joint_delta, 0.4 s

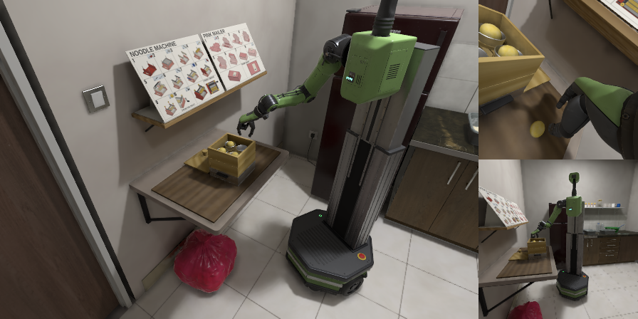R joints -13 37 117 -76 56, 413 -384 126, 4 -9 -100, 77 -63 9, 22, tips 15 21 124, 15 73 126, 6 43 74, -10 40 66. Torso joints 822. Base. Camera 995 727 828, -36 -74 -57, -90 45 -1

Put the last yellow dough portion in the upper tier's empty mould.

R517455408547499501t500500500i500500500m500500500r500500500 B500500500
